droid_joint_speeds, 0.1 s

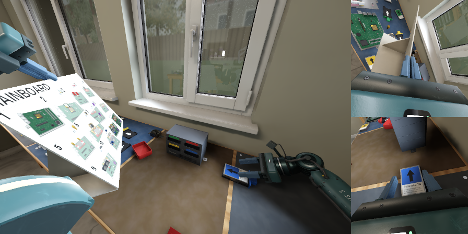R joints 57 23 -50 64 -77 72 -69, 571 -32 59, -1 84 -54, 100 1 0, 66. L joints 71 132 -27 110 -69 80 56, 245 545 437, 71 27 -65, 66 -56 50, 2. Torso joints 322. Base. Head 29 26. Camera 110 45 482, 79 44 -43, 49 -87 0

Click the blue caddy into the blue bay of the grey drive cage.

[0.04, 0.23, 0.03, 0.05, 0.05, 0.19, -0.02, 0.60, 0.00, 0.00, -0.01, 0.00, 0.00, 0.00, 0.00, 1.00, 0.000, 0.000, 0.000, 0.00, 0.00, 0.00]
